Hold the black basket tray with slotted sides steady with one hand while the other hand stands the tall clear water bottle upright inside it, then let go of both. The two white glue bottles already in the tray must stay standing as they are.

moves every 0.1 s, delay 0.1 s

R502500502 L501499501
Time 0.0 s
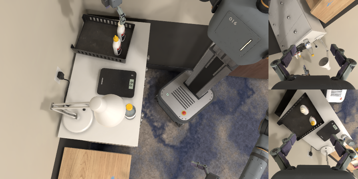C573 R476697403500600500562500422106e523673461 L557745226424553536439458433106e648714272

R498502501500497502500
R491506499500491505500
R484510498501486508500
R479513497502483510500
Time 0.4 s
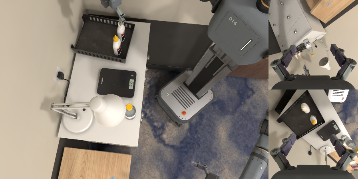C573 R474698402497600500567502426106e523674460 L558745226424553536439458433106e648714272

R478515496503481511500
R478516496504480511491
R479516497506480511500
R479517497507481511484
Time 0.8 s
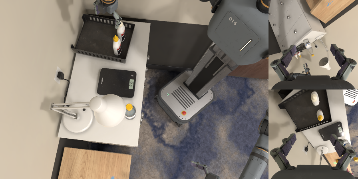C573 R465704401484599501581514444106e522681457 L557745226424553536439458433106e648715272

R481518497508481511500
R482519497508481510482
R483519497509481509500
R484519498510481509492
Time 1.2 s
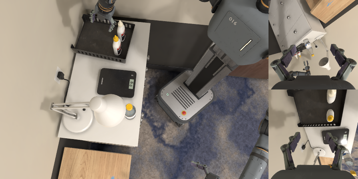C573 R458711399472596505590529466083e522689453 L557745226424553536439458433106e648715272

R486519497511481509500
R487519497511481508490
R487519497512482508500
R487520498512482507490
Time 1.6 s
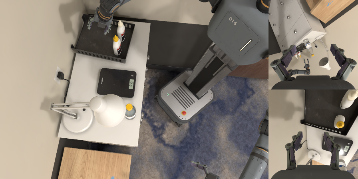C573 R452718398461591510591540492069e524697449 L557745226424554536439458433106e648715272

R487519497513482507500
R487519497513482506491
R486519496513482506500
R485519495513483505491
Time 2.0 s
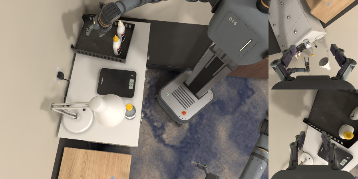C573 R447725397451586514587546520055e526705445 L557745226424554536439458433106e648715272

R484519494514483505500
R484518493514482504491
R484518492514482503500
R485518491514482503494
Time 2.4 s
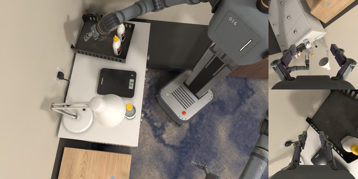C573 R440732394444581517577544546040e529713437 L557745226424554536439458433106e648715272

R487519491514483502500
R489519491515483502500
R492519492515483501500
R495519494515482501500
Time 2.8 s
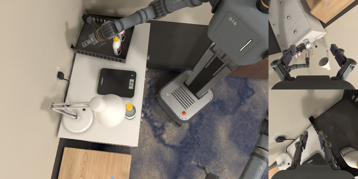C573 R435739391438577518564535568036e532718430 L557745226424553536439458433106e648715272

R499519496514483501500
R502518498514483502500
R504519501515483502500
R506519503515483501500
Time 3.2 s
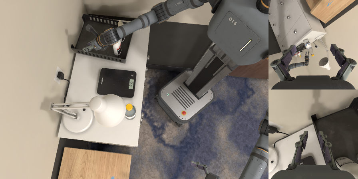C573 R435747389433572518547522586036e535722427 L557745226424553536439458433106e648715272

R507519504515484501500
R507518504513486501500
R505518505511488501500
R502517505508491501500
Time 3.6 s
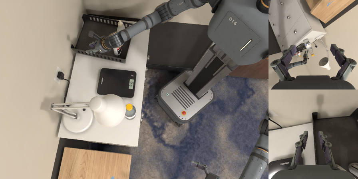C573 R437754390429568518529506595036e541725429 L558745226424553536439458433106e648715272

R500513504
R499506502502498500500
R500502501
R501499501
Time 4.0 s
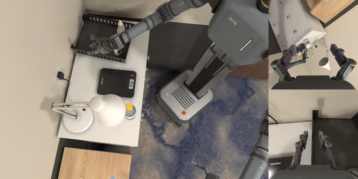C573 R436758391428567517523500597036e543726430 L558745226424553536439458433106e648715272

hold
hold
R496505501
R488515500
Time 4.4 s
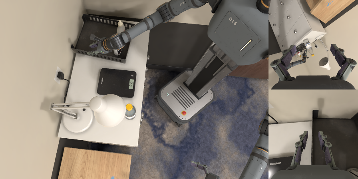C573 R437758391428567517523500597036e543726430 L558745226424553536439458433106e648715272

R484522500
R485525501
R489521502500499501500
R493516502
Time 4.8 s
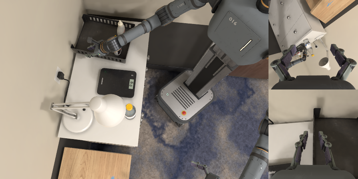C573 R431766391428567518523500597036e541726426 L557745226424554536439458433106e648715272

R497509502
hold
hold
R500499501499500500464
